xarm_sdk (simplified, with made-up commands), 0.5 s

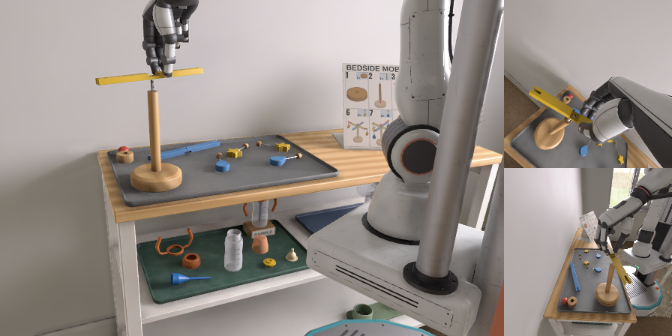R 607 237 290, -1 0 -100, 98 -22 -1, 16, tips 21 46 177, 34 83 178, 9 83 178, -14 61 79, -31 59 73. Camera -208 819 431, 62 -69 -36, -73 -68 4
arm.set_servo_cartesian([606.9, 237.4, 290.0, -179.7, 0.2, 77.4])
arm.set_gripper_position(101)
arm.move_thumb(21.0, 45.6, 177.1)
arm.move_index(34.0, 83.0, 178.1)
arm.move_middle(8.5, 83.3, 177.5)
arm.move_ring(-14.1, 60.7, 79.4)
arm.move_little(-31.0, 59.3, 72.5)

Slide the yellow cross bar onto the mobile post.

arm.set_servo_cartesian([605.1, 238.8, 289.4, -181.6, -2.9, 77.5])
arm.set_gripper_position(8)
arm.move_thumb(25.0, 82.6, 163.0)
arm.move_index(30.6, 65.8, 171.6)
arm.move_middle(7.6, 66.5, 169.5)
arm.move_ring(-14.7, 60.5, 79.4)
arm.move_little(-30.4, 59.2, 72.6)
